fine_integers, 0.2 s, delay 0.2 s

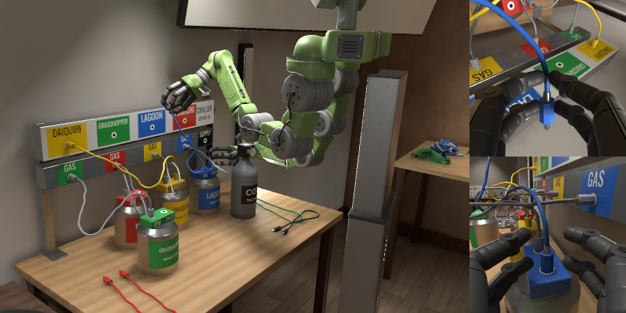R 567 -161 231, 46 89 3, 89 -46 4, 33, tips 18 -25 147, 18 25 146, -18 25 146, -18 -25 146. L 616 114 484, 53 57 -63, 3 73 68, 2, tips 18 7 148, 18 -11 147, -18 -14 146, -18 13 146. Base. Camera -260 1429 767, 40 -87 -28, -90 -43 4
56660,-16091,23071,-15143,-9600,-15948,3321,1812,-2460,14665,1842,2461,14647,-1842,2482,14633,-1842,-2488,14629,61593,11359,48440,3161,24332,9486,222,1825,748,14783,1842,-1074,14725,-1842,-1438,14576,-1842,1339,14591,0,0,0

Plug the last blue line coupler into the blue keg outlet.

54246,-22826,29114,-15129,-9738,-16074,3394,1812,-2484,14661,1842,2522,14642,-1842,2544,14629,-1842,-2548,14624,61701,8128,45107,2856,25729,9988,0,1830,-1234,13783,1842,1663,13365,-1842,756,13602,-1842,-867,13607,5,-5,-1
